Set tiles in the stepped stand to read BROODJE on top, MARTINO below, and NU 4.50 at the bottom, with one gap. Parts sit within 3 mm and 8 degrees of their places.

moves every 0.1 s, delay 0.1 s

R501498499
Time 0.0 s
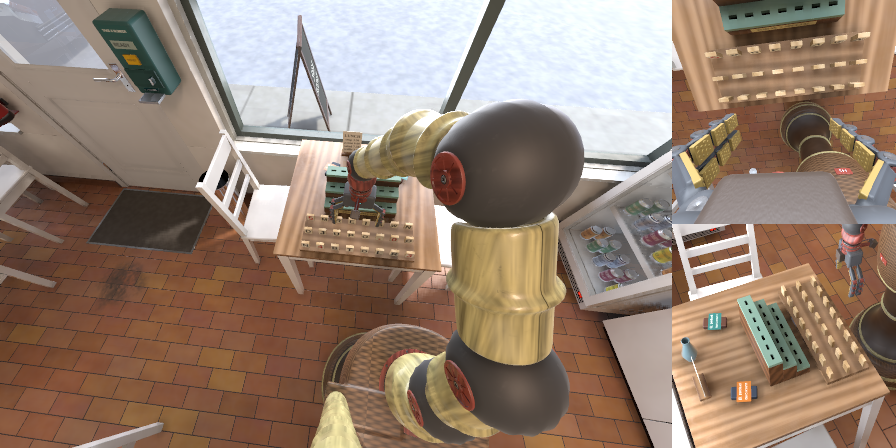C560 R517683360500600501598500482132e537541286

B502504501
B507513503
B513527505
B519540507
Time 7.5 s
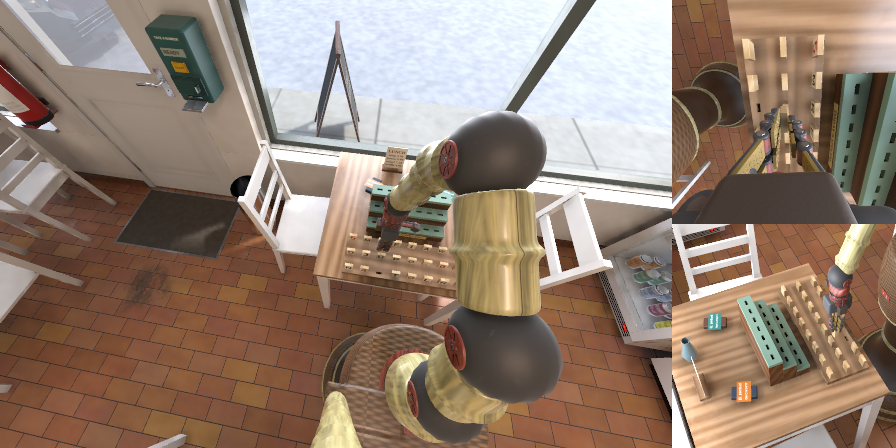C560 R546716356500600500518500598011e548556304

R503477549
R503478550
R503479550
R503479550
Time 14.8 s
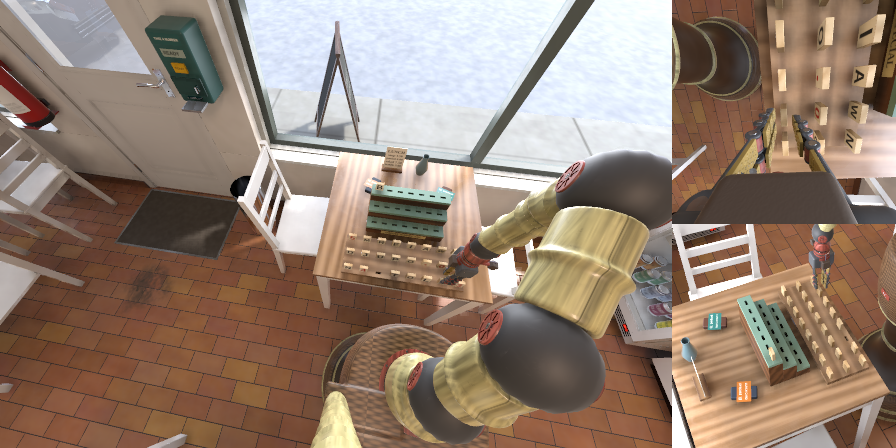C560 R607731326499600500518500598026e588564296

hold
hold
hold
Re502501508
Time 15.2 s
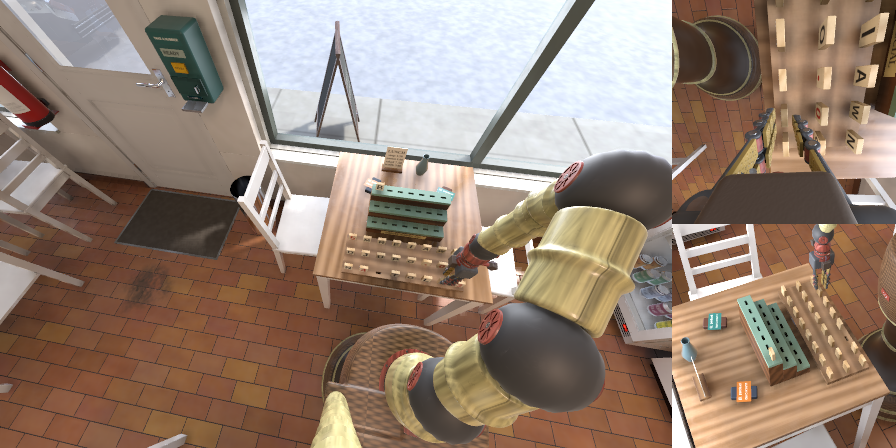C560 R607731326500600500518500598026e588564296

R498499500
hold
hold
hold
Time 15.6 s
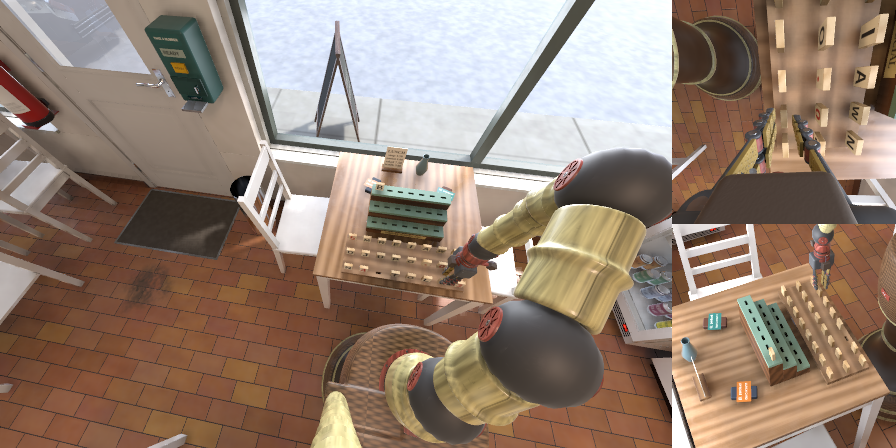C560 R607732326500600500518500598026e588564297

R502499499
R503502499
R502508499
R500513499500500500474
R499512499
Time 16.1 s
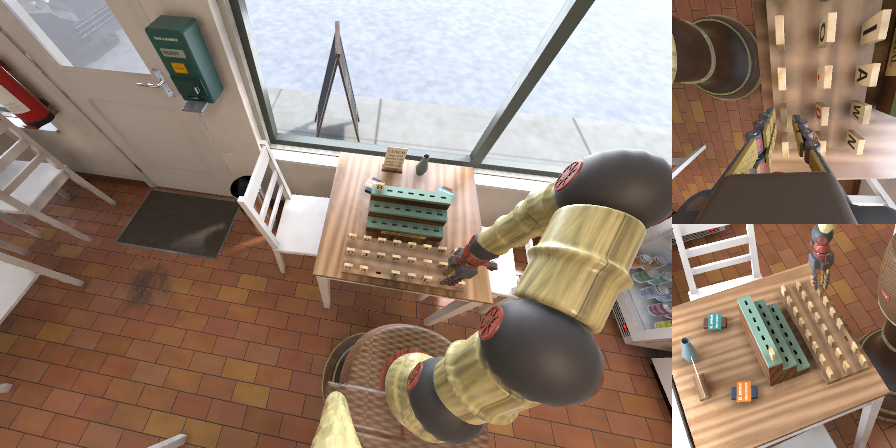C560 R608733327500600500517500598026e590565298

R499507499
R499502499
hold
hold
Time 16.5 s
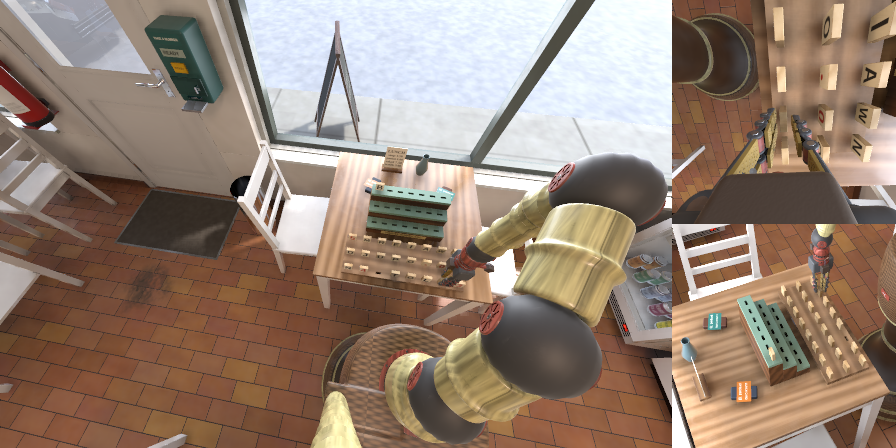C560 R608737326500600500517500598020e591569300

hold
hold
hold
R500493499
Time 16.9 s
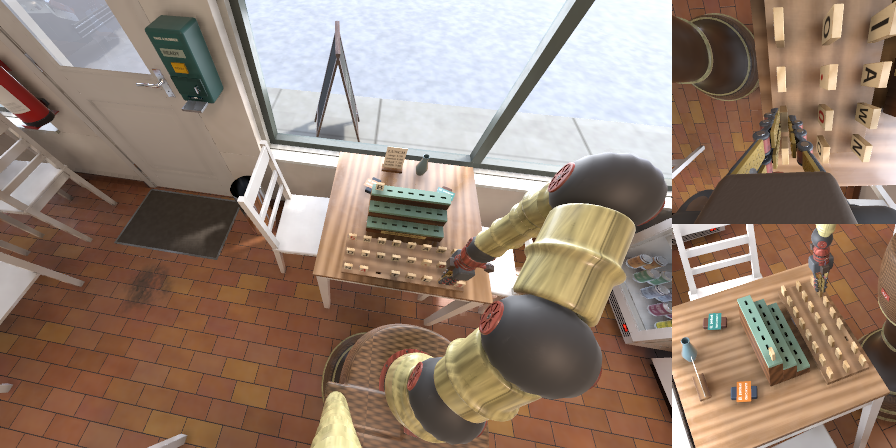C560 R608737326500600500518500598011e591569300

R500486499
R500477499
R498472501
R492470513
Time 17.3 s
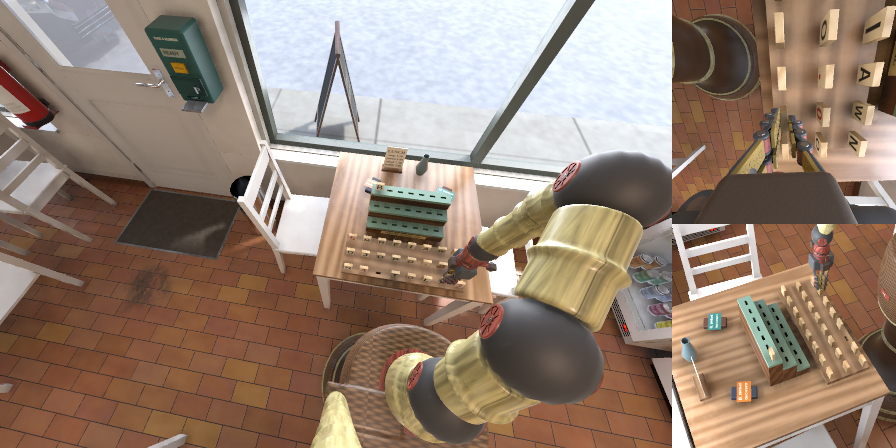C560 R608733326500600500518500598011e589565297

R485471527
R480474539
R477475545
R474477547
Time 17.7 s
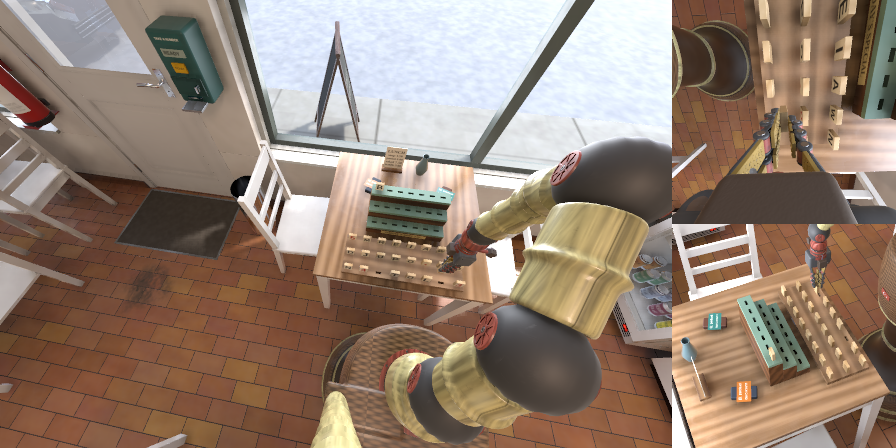C560 R603721336500600500518500598011e581558297

R474477548
R474479547
R475480548
R475481548
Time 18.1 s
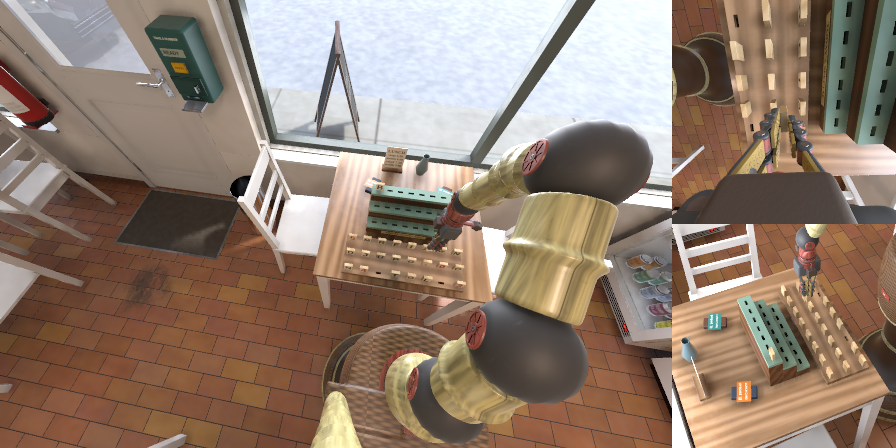C560 R593713355500600500518500598011e573557301

R475481549
R474481548
R474481548
R474482548
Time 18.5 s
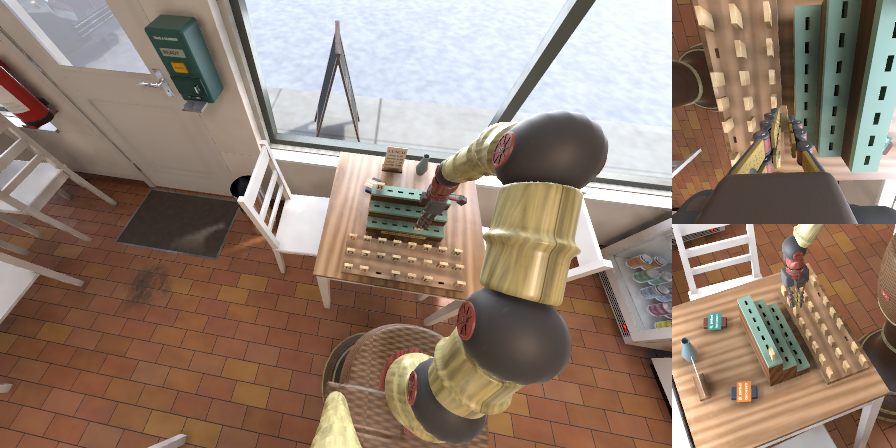C560 R583705375500600500518500598011e566558307

R475483549
R475484549
R475484549
R475485548
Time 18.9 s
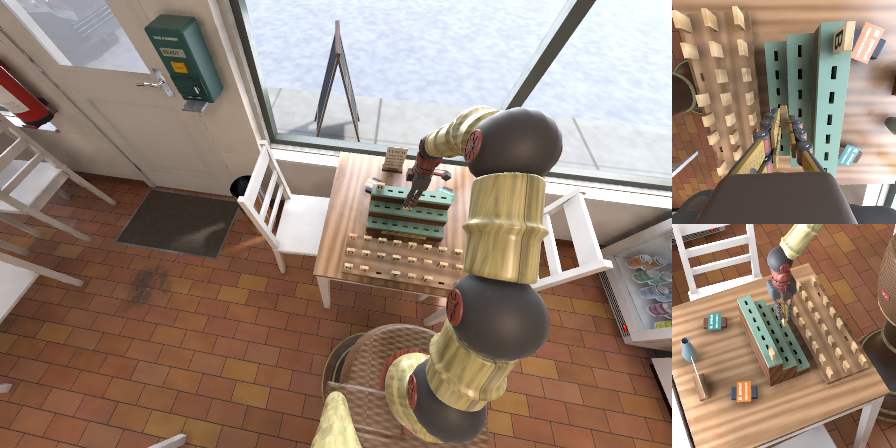C560 R572699395500600500518500598011e561563315

R476487546
R480492539
R485498529501500500500
R492505515
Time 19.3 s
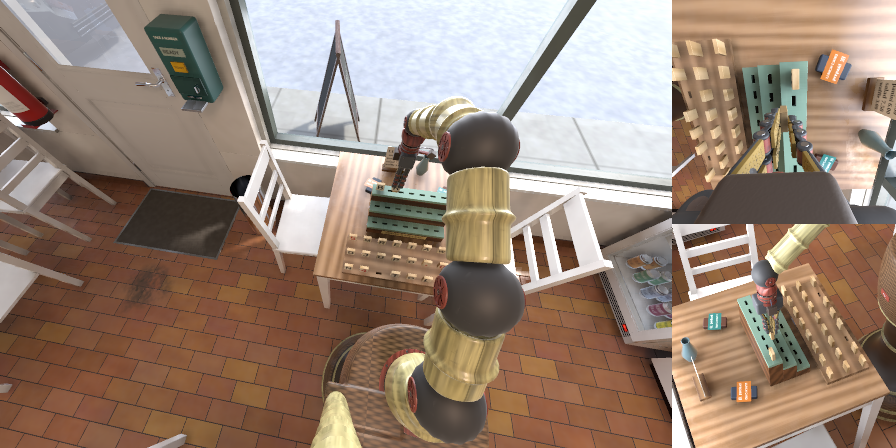C560 R562694414500600499518501598011e556571323

R498509504
R501507499
hold
hold
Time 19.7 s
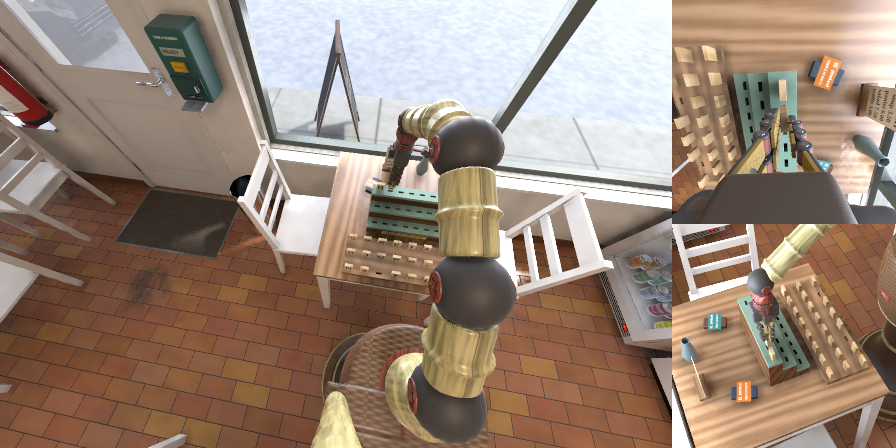C560 R560697418500600500518500598011e555575326

hold
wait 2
R501498497
R502498497
hold
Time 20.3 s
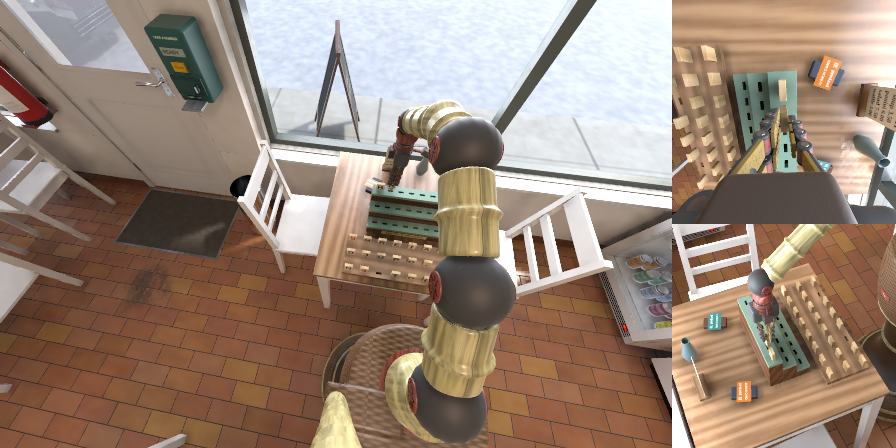C560 R560697418500600500518500598011e555575326

hold
hold
R500499499
R500502499
R501504499
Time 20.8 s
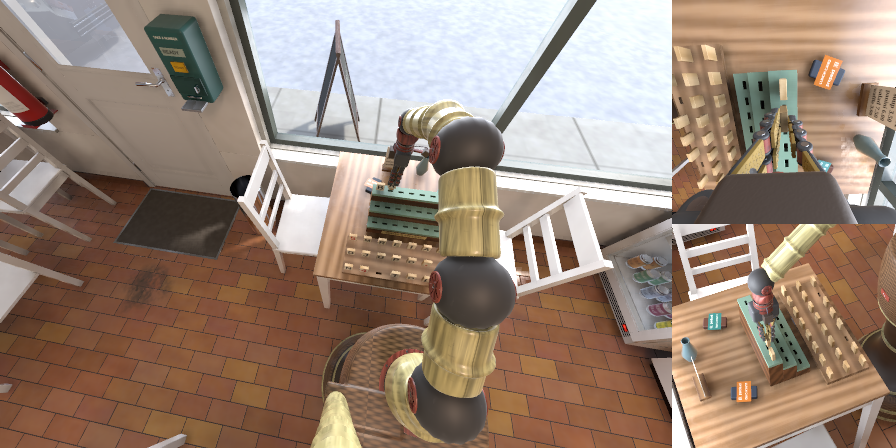C560 R560697418500600500518500598011e555575327

R501505499
R501504499
R501504499
R501503498
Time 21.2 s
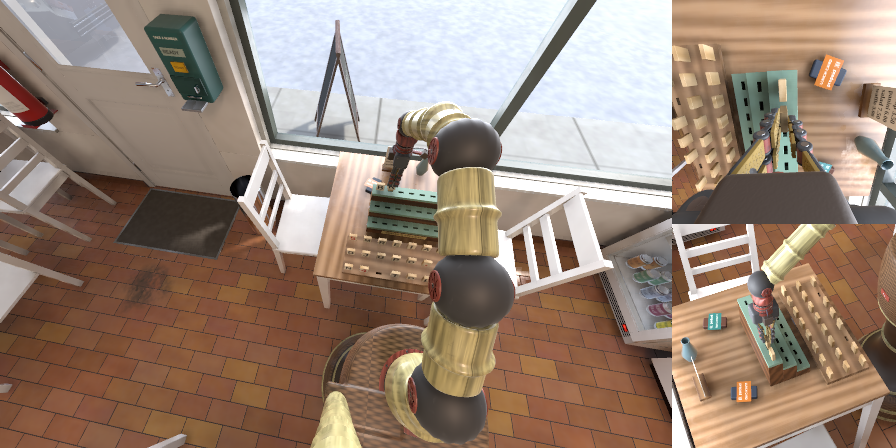C560 R560700418500600500518500598011e555577327

R501504498
R500504499
R500504499
R500503499
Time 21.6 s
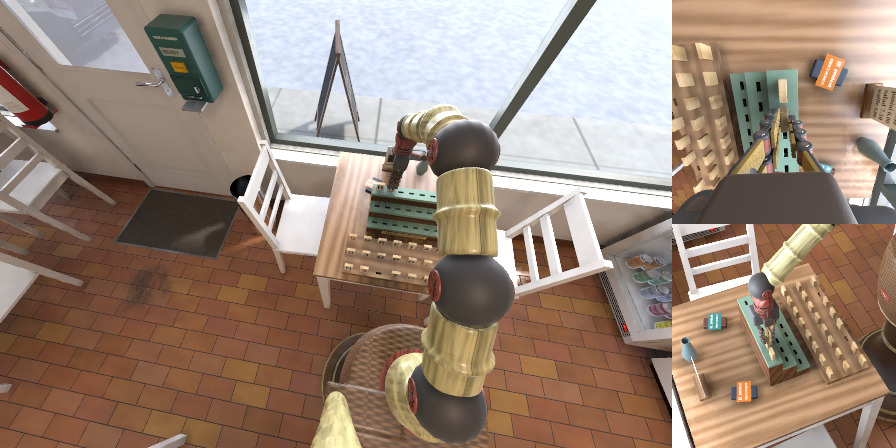C560 R560702418500600500518500598011e555578328

R501502498
hold
hold
R501499498499500500510
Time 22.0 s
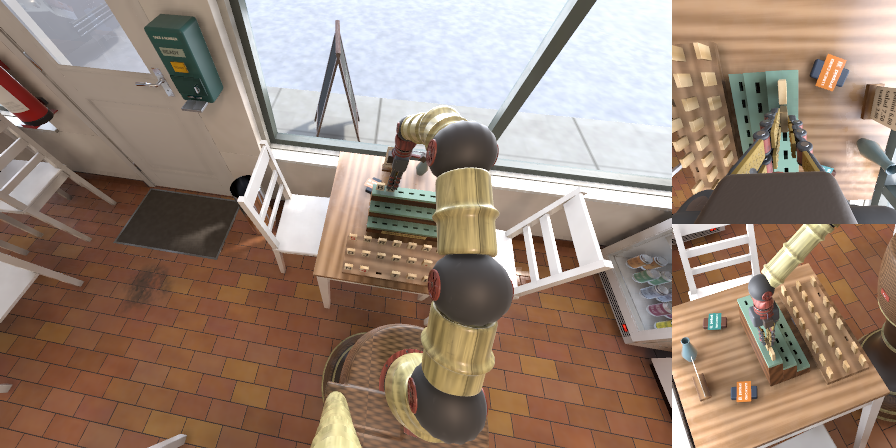C560 R560704418500600500518500598011e555578328

R501499499499500500508
hold
hold
hold
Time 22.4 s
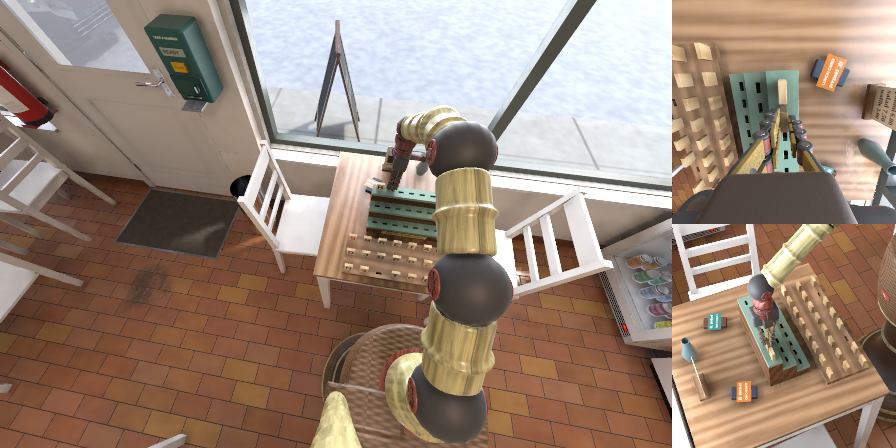C560 R560704418500600500518501598014e555579329

hold
R500496498
R501492498
R501487499
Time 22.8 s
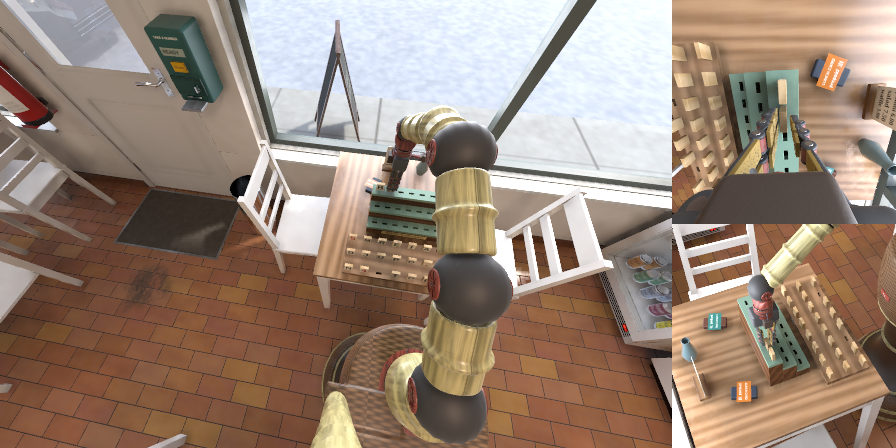C560 R560704418500600500518501598019e555579329

R501481499
R501475498
R502468493
R503466485500500500507
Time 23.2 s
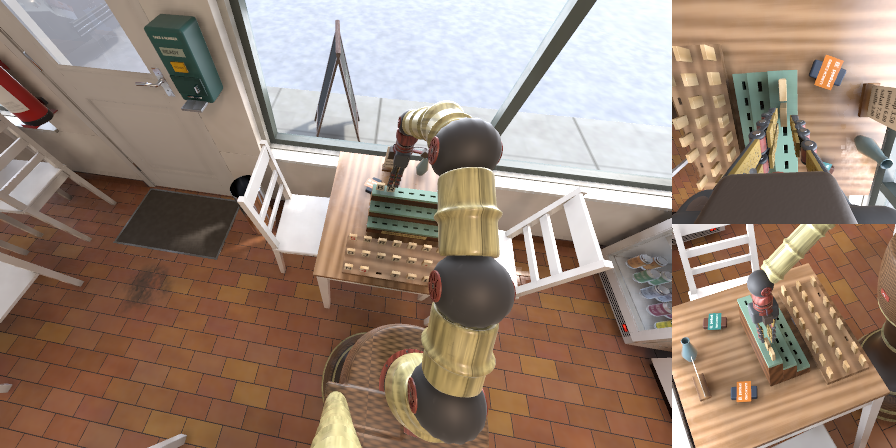C560 R560697418500600500518500598019e555575326

R506471470
R509480456
R512492447
R512502446
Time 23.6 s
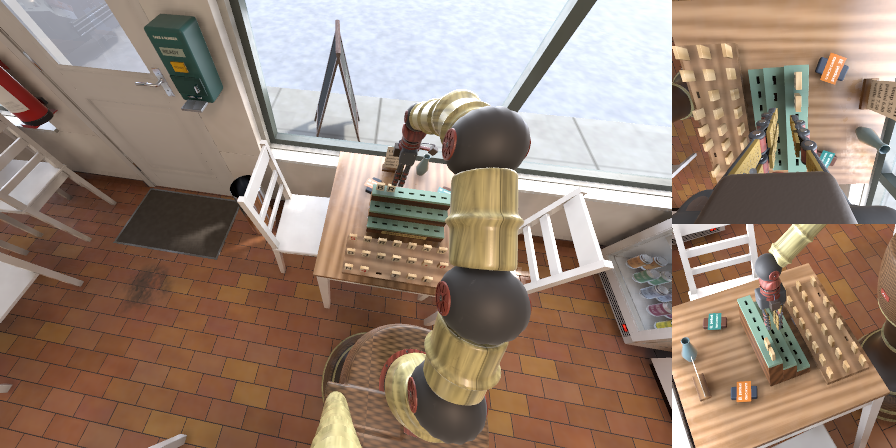C560 R562687407500600500518500598019e556563316

R511511447
R510515448
R511518448
R511519449
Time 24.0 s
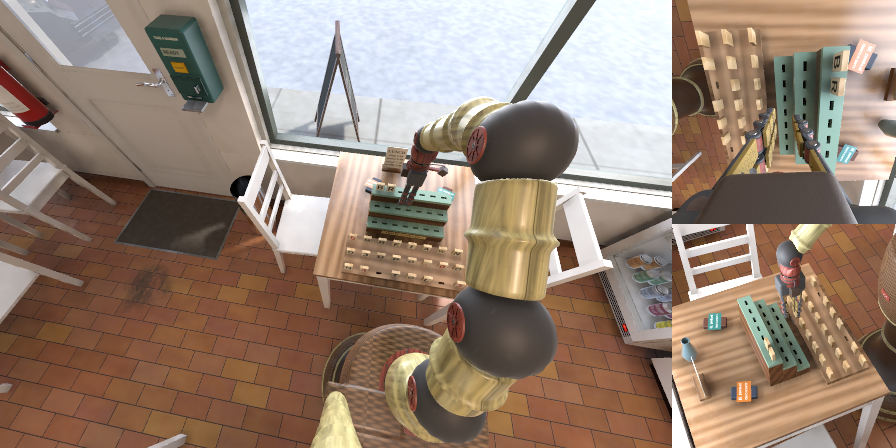C560 R566690387500600500518500598026e557555306

R510521450
R510523451
R510525451
R510526452
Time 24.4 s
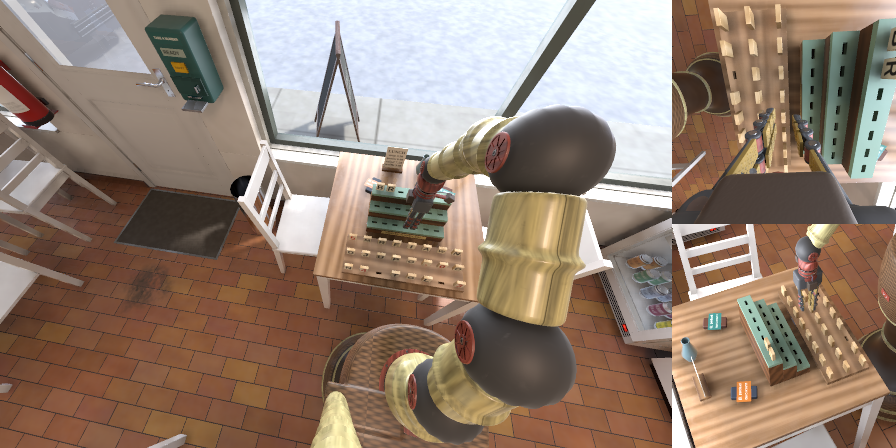C560 R570700367500600500518500598026e559551299

R509528453
R509529455
R509532456
R508533459
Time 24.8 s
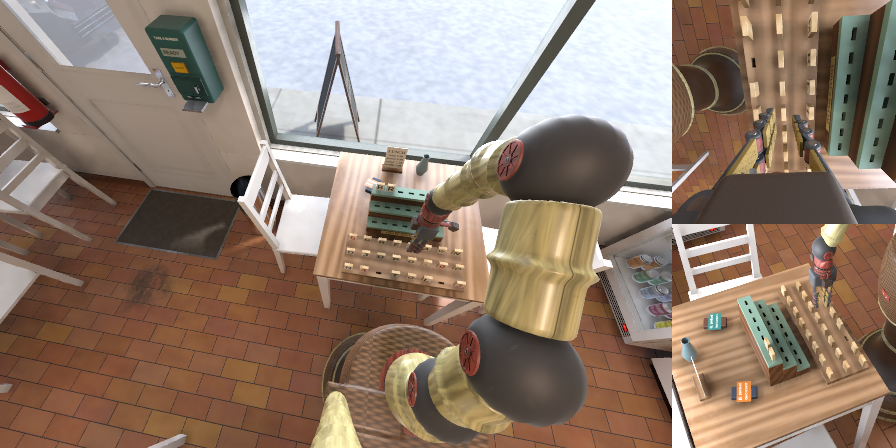C560 R574712349500600500518500598026e563553296

R507534464
R506532471
R504526481
R502518490
